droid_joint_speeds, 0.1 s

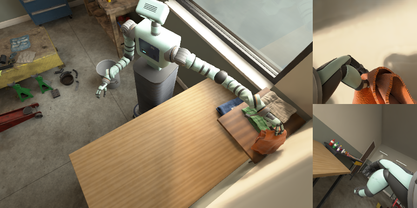R joints -1 8 -10 110 18 -37 21, 485 -163 173, 57 26 -78, 81 0 59, 42, tips 13 12 105, 18 67 105, 4 67 105. L joints -29 71 66 64 38 -35 35, 152 946 503, 26 72 -64, -22 -60 -77, 4, tips 4 -24 104, 18 -38 104, 2 -43 107. Torso joints 377. Base. Camera 788 598 1342, -39 -28 -88, -61 79 3

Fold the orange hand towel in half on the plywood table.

[0.00, 0.00, 0.00, 0.00, 0.00, 0.00, 0.00, 0.47, 0.000, 0.000, 0.000, 0.000, 0.000, 0.000, 0.000, 0.000, 0.000, -0.04, -0.29, 0.10, 0.42, -0.13, -0.16, 0.12, 1.00, 0.000, 0.000, 0.000, 0.000, 0.000, 0.000, 0.000, 0.000, 0.000, 0.000, 0.000, 0.000, 0.00]
